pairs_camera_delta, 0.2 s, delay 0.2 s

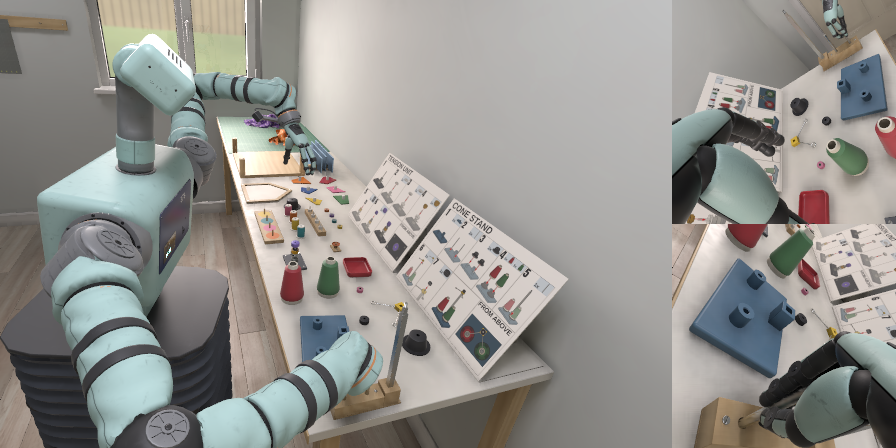R 19 310 766, -7 86 51, 20 -49 85, 0, tips 13 32 104, 20 44 106, 5 45 105. L -109 -161 1098, -8 88 46, -72 -37 59, 81, tips 13 10 103, 18 -89 104, 3 -90 105. Base. Camera 701, 8 -89 -46

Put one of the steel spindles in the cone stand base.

R: position x=-3 y=-63 z=+3 rotation rx=+0.0 ry=+0.1 rz=-0.1 thumb thumb_x=+0 thumb_y=+6 thumb_z=-2 index index_x=-1 index_y=-4 index_z=-1 middle middle_x=+0 middle_y=-3 middle_z=-2 | L: position x=+0 y=+0 z=+0 | base forward=+0 left=+0 turn_left=+0.0
